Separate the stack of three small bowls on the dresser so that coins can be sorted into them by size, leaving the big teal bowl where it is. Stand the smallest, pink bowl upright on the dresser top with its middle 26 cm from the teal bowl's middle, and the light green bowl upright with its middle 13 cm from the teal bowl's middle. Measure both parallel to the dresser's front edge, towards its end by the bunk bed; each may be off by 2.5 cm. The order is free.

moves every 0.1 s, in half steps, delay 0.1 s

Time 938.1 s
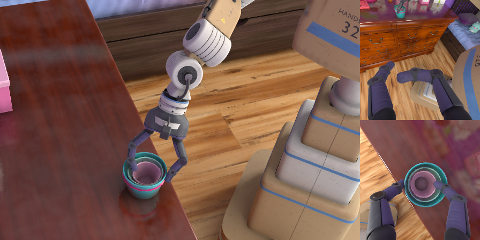C547 R513742437479588458403488521060t500462646i500538646e553675517 L653699470421560513499478597020t500472603i500435647e751686452

hold
R501496506499500503500
Lt500501498
R504496507
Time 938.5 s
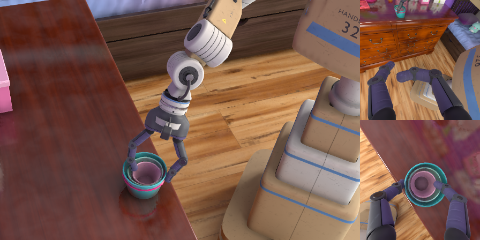C547 R513742437478588458403486521060t500462646i500538646e553675518 L653699470421560513499478597020t500471605i500435647e751686452

R503496505501500502500
hold
R503496505499500503500
R503496505499500503500 Lt500500501
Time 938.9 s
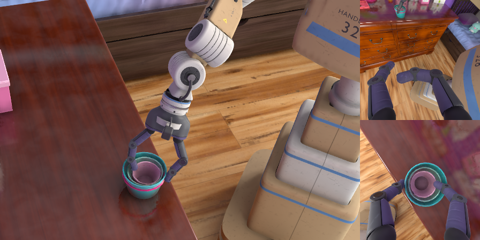C547 R513742437477588459403485521060t500462646i500538646e553675518 L653699469421560513499478597021t500472603i500435647e751686452

hold
R503498505501500502500 Lt500499502
hold
R503496505
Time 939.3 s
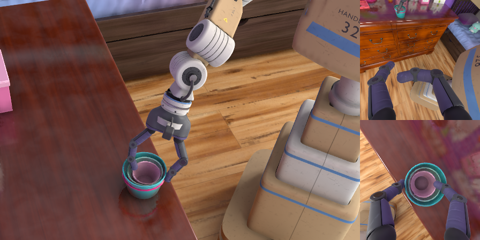C547 R514742437476588459404483521060t500462646i500538646e553675518 L653699470421560513499478597020t500471605i500435647e751686452

Lt500500498
hold
Lt500501498
hold
Lt500500501
hold
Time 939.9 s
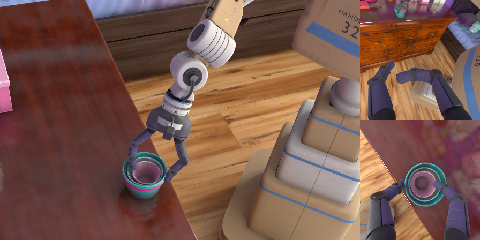C547 R514741437476588459404483521060t500462646i500538646e553674518 L653699470421560513499478597020t500471604i500435647e751686452

R503496505
Lt500500502
hold
Lt500500501
R503496505 Lt500500498
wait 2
R503496505
hold
Lt500500501
Lt500500502
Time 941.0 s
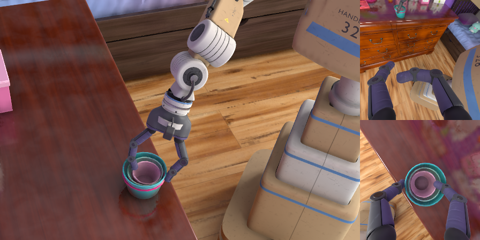C547 R514741437476588459404483521060t500462646i500538646e553674517 L653699470421560513499478597020t500471605i500435647e751686452

hold
hold
hold
Lt500500498
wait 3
Lt500500501
hold
Lt500500502
